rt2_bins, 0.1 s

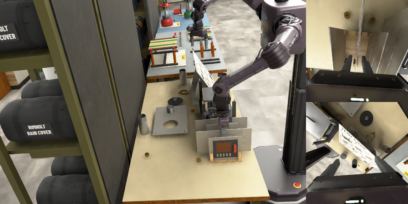R 491 -299 390, 0 0 -100, 74 -67 0, 110. L 422 391 133, 0 0 -100, 1 -100 0, 30. Base. Camera 568 1658 1061, 14 -87 -48, -99 -8 -14

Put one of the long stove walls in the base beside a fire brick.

0 128 128 128 128 128 128 0 128 128 128 128 129 128 255 128 128 128
